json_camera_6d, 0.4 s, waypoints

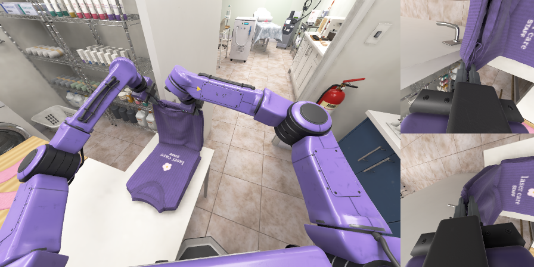R -18 -100 593, 18 25 95, -32 93 -18, 9. L -217 -158 648, 19 25 95, -32 93 -18, 9. Base. Camera 1525, 0 -68 -73
{"right": {"position": [-0.018, -0.100, 0.593], "rotation": [0.930, 0.272, -0.249, -0.321, 0.929, -0.183], "gripper": 0.009}, "left": {"position": [-0.217, -0.158, 0.648], "rotation": [0.928, 0.271, -0.255, -0.321, 0.930, -0.180], "gripper": 0.009}, "base": [0.000, 0.000, 0.000]}

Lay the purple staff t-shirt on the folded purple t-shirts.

{"right": {"position": [-0.076, 0.042, 0.532], "rotation": [0.926, 0.272, -0.261, -0.299, 0.952, -0.070], "gripper": 0.005}, "left": {"position": [-0.275, -0.016, 0.586], "rotation": [0.926, 0.275, -0.258, -0.299, 0.952, -0.059], "gripper": 0.006}, "base": [0.000, 0.000, 0.000]}
